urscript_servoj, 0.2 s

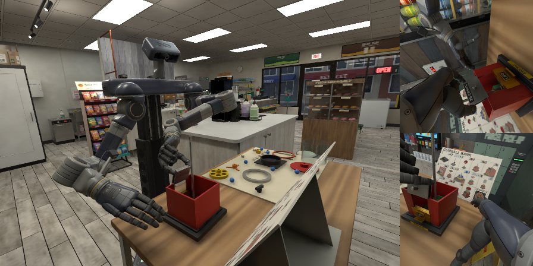R joints 90 39 -56 86 84 -78 -28, 455 -396 974, 17 50 -85, 96 11 26, 96, tips 15 -33 110, 21 126 110, 4 127 112, -12 127 108, -30 122 87. L joints -18 92 -109 89 14 -62 30, 450 -250 1061, 90 -2 -44, 1 100 -3, 40, tips 14 -9 124, 13 -84 125, 6 -45 63, -10 -43 56, -22 -42 51. Torso joints 628. Base. Camera 895 -628 1314, -66 72 -22, 74 67 -4
servoj([1.5775, 0.6856, -0.9804, 1.5094, 1.4685, -1.3540, -0.4805]) # right
rq_move(0) # right
set_thumb([0.015, -0.033, 0.110]) # right
set_index([0.021, 0.126, 0.110]) # right
set_middle([0.004, 0.127, 0.112]) # right
set_ring([-0.012, 0.127, 0.108]) # right
set_little([-0.030, 0.122, 0.087]) # right
servoj([-0.3146, 1.6026, -1.9092, 1.5600, 0.2491, -1.0750, 0.5283]) # left
rq_move(148) # left
set_thumb([0.014, -0.009, 0.124]) # left
set_index([0.013, -0.084, 0.125]) # left
set_middle([0.006, -0.045, 0.063]) # left
set_ring([-0.010, -0.043, 0.056]) # left
set_little([-0.022, -0.042, 0.051]) # left
set_torso([0.628])
set_base([0.000, 0.000, 0.0000])

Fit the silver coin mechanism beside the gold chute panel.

servoj([1.5762, 0.6861, -0.9801, 1.5090, 1.4686, -1.3533, -0.4799]) # right
set_thumb([0.015, -0.033, 0.109]) # right
servoj([-0.3336, 1.5837, -1.9386, 1.5631, 0.1786, -1.1111, 0.5401]) # left
rq_move(188) # left
set_thumb([0.016, -0.048, 0.116]) # left
set_index([0.019, -0.045, 0.115]) # left
